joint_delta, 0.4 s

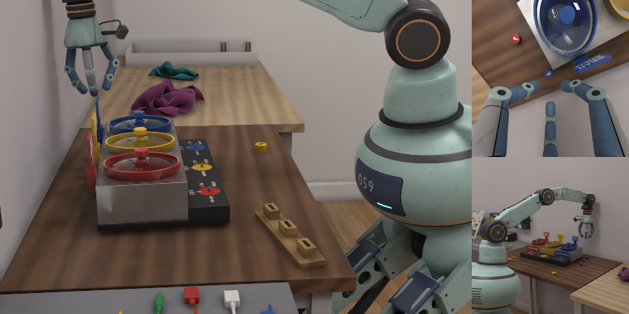R joints 37 50 44 6 83 -51, 499 -387 161, -9 4 -100, 97 23 -8, 38, tips 0 -28 146, 23 13 146, -23 14 147. Torso joints 152. Base. Camera 833 955 456, -43 -85 -32, -89 45 0

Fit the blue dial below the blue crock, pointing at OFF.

R500555518498431438501t500500500i500500500m500500500 B500500500
